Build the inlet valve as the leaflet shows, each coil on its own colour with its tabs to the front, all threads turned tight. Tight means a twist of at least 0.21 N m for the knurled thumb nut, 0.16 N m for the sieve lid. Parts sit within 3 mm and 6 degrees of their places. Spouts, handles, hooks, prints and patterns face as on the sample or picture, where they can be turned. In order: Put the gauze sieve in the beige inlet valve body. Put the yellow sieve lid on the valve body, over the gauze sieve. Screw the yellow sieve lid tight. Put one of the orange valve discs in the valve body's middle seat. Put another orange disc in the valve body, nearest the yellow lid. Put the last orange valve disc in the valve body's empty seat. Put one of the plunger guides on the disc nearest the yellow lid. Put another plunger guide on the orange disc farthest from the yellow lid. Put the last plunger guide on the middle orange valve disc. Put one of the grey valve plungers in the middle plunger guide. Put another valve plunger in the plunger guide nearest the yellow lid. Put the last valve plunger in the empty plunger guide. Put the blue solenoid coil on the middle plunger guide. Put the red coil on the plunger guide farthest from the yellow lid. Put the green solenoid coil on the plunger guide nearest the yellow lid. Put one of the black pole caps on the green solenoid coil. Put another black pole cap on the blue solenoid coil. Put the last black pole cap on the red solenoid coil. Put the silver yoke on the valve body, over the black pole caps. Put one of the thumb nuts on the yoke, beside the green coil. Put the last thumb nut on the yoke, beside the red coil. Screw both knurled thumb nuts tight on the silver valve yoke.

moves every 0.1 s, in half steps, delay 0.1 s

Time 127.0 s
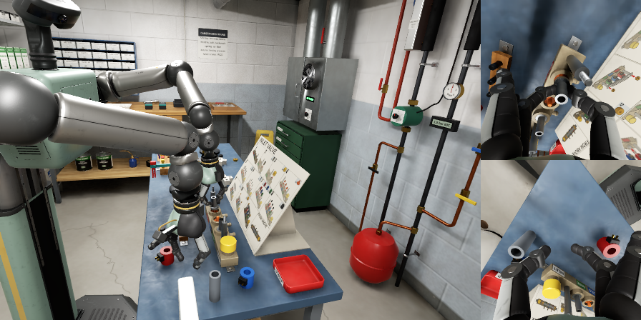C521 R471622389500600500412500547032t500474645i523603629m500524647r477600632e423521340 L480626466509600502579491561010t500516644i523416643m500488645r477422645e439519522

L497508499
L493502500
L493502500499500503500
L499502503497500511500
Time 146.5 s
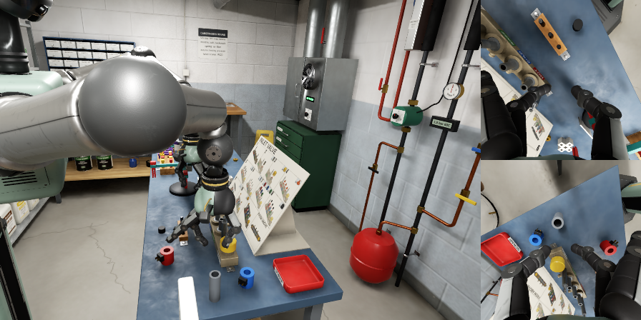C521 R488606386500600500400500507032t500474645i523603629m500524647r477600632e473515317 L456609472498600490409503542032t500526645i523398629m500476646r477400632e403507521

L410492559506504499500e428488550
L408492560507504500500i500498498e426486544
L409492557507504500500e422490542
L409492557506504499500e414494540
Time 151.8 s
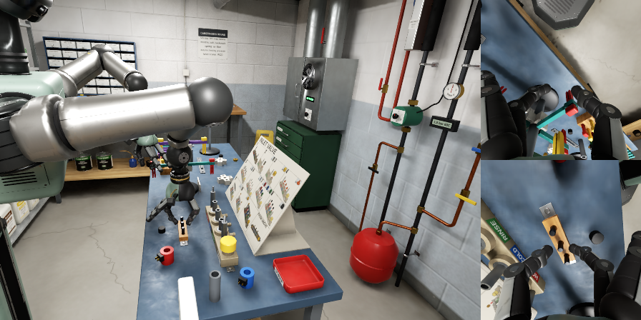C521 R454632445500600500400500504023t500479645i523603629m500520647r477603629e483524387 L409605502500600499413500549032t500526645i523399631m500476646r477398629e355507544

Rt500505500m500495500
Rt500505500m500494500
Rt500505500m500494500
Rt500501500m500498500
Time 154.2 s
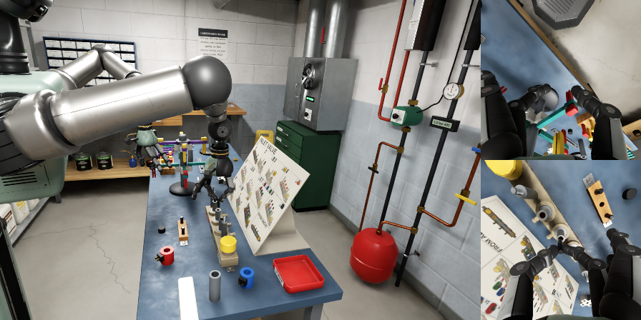C521 R484612453498600500403498525004t500488644i523578645m500509646r477585642e482514383 L409605502500600499413500549032t500526645i523399631m500476646r477398629e355507544

R498510497e502510503
R498506497e500504504
R498506497
R499506498
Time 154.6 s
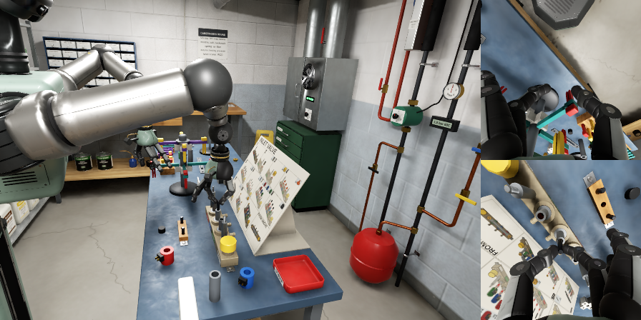C521 R483615453497600500403497525004t500488644i523578645m500509646r477585642e482515383 L409605502500600499413500549032t500526645i523399631m500476646r477398629e355506545

hold
hold
hold
hold
hold
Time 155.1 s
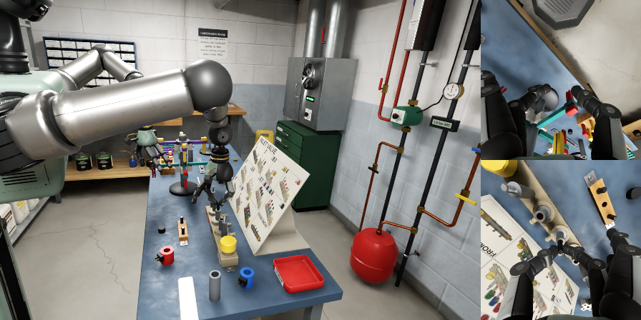C521 R483616453497600500403497525004t500488644i523578645m500509646r477585642e482515384 L409605502500600499413500549032t500526645i523399631m500476646r477398629e355506545

R498496497
hold
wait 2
R499506498
R499512498
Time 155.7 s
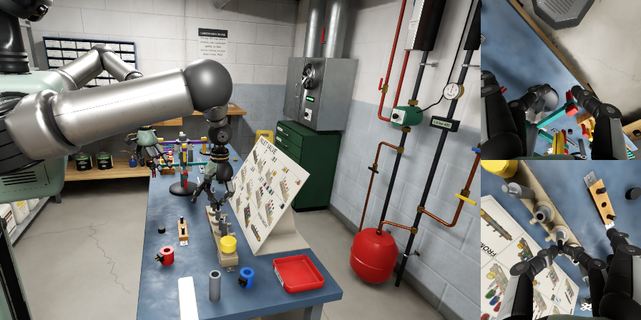C521 R483615453497600500403497525004t500488644i523578645m500509646r477585642e482515383 L409605502500600499413500549032t500526645i523399631m500476646r477398629e355506545

R498514497
R500514496
R500512496
R499508498
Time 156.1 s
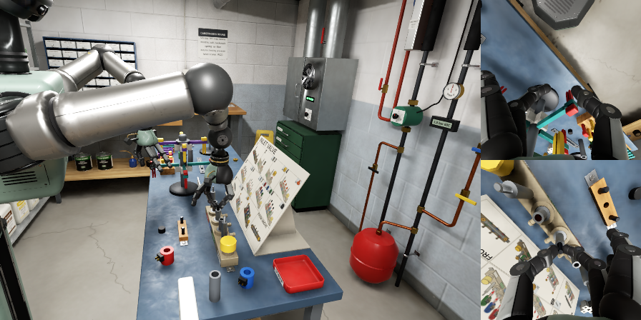C521 R483619452497600500403497525004t500488644i523578645m500509646r477585642e483517384 L409605502500600499413500549032t500526645i523399631m500476646r477398629e355506545

R499504498
hold
hold
hold
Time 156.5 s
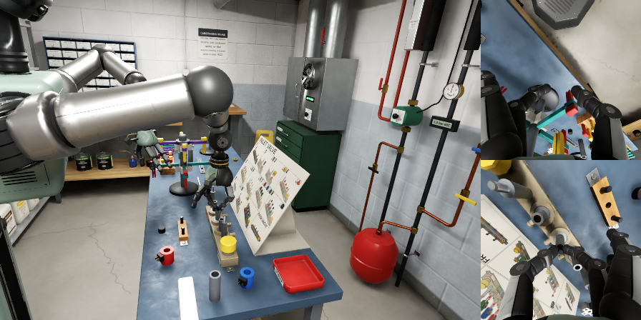C521 R483620453497600500403497525004t500488644i523578645m500509646r477585642e483518384 L409605502500600499413500549032t500526645i523399631m500476646r477398629e355506545

Rt500508497m500488495
R499500498t500499500m500499500
Rm500501500
R498498497
R498494497t500499499m500500499
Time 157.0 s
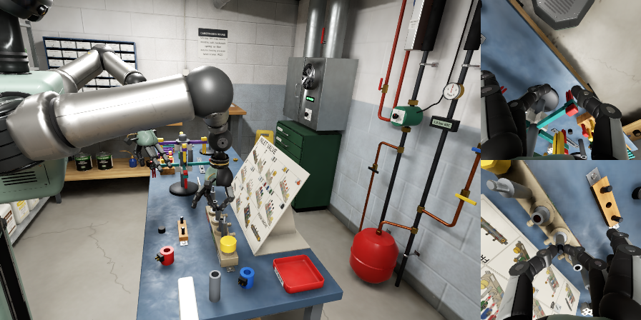C521 R483620453497600500403497525007t500486645i523578645m500511647r477585642e483518384 L409605502500600499413500549032t500526645i523399631m500476646r477398629e355506545

R498488497t500499500i500502499m500501500r500501499
R498476497t500495500i500503499m500505500r500502499
R494466494t500490500i500513493m500510500r500510494
R470470483t500489500i500517491m500511500r500510493
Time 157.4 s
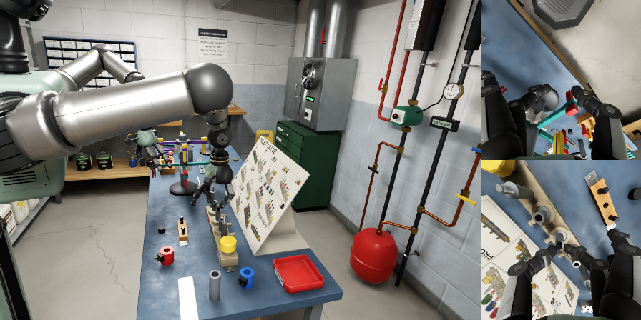C521 R483617452497600500403498525012t500484644i523580644m500514646r477587641e483517383 L409605502500600499413500549032t500526645i523399631m500476646r477398629e355506545

R447482472502502499500i500516490
R431500461501502497500i500512491m500505500r500505496e502492480
R423512456499502498500r500511491
R421518457499502498500i500505496
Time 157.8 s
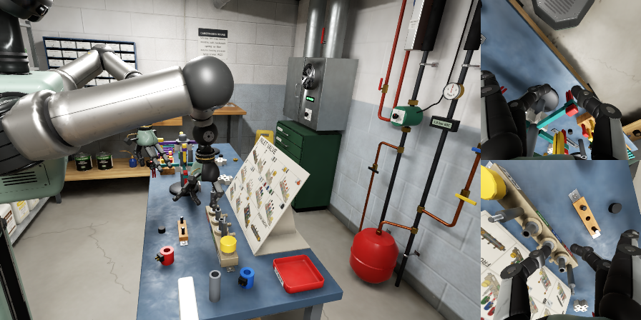C521 R471615446499600500403499526031t500475644i523596635m500523646r477593637e483514379 L409605502500600499413500549032t500526645i523399631m500476646r477398629e355507545

R429520462499502498500r500508493
R446528470499502498500
R467532481i500504496
R485522491r500501499
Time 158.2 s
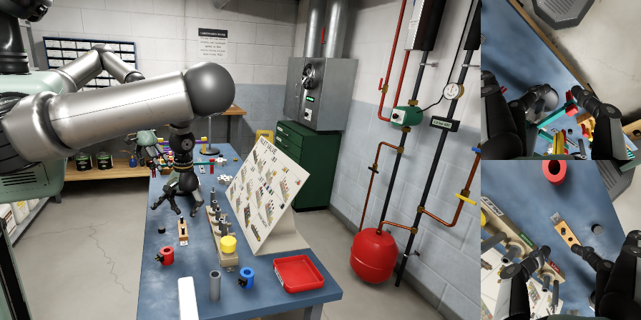C521 R457621439501600500404501527033t500474644i523600631m500524646r477602630e484518378 L409605502500600499413500549032t500526645i523399631m500476646r477398629e355507544

hold
hold
Ri500502498
R498500497i500504496m500499500
R498516497t500504500m500496500
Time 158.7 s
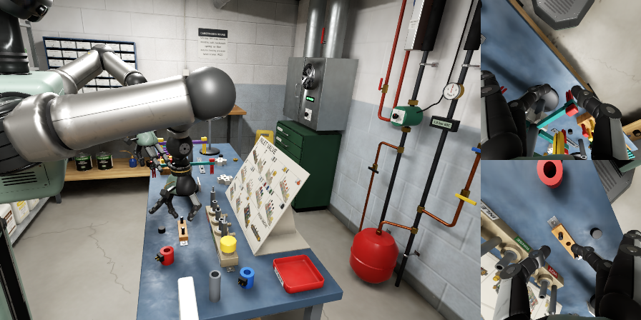C521 R456622438500600500404500527033t500474644i523598633m500524646r477602629e484518378 L409605502500600499413500549032t500526645i523399631m500476646r477398629e355507544

R500532496
R500540496m500496500
R500540496t500504500m500496500
R498530497m500496500e501516509
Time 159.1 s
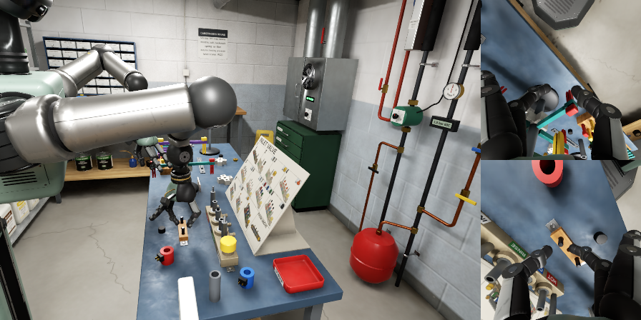C521 R456629438500600499404500527025t500477644i523598633m500520646r477602629e485522379 L409605502500600499413500549032t500526645i523399631m500476646r477398629e355507544

R498520497t500503500m500496500
R499508498t500503500m500496500
Rt500503500m500496500
Rt500503501m500496500
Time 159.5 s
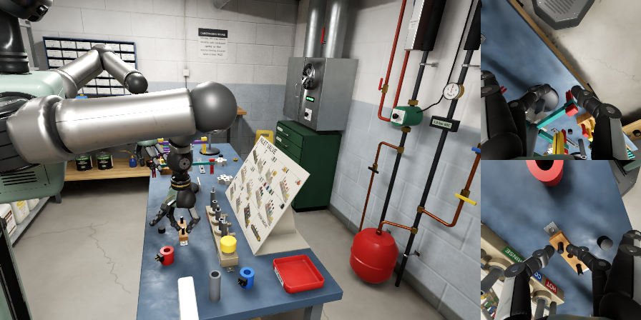C521 R456633438500600500404500527016t500481644i523598633m500515646r477602629e485525381 L409605502500600499413500549032t500526645i523399631m500476646r477398629e355507544

Rt500503501m500496500
Rt500504500m500496500
R498494497t500505500m500496500
R498478497t500505500
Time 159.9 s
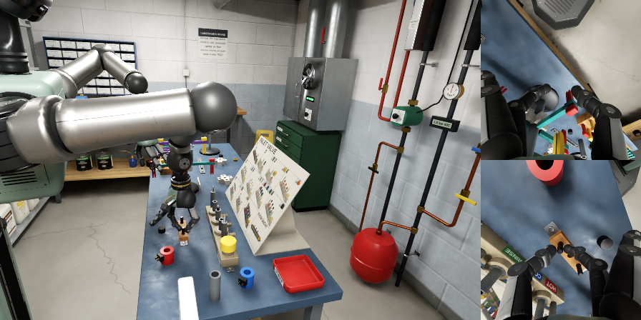C521 R456633438500600500404500527009t500484645i523598633m500511646r477602629e485525381 L409605502500600499413500549032t500526645i523399631m500476646r477398629e355507544

R501456497t500504498i500504496m500494497
R508432497500504500500t500512494i500502499m500480489r500495504
R521420499501510502500t500519490i500498501m500470482r500494505
R553430498501516502500t500517492i500495504m500473485r500494505
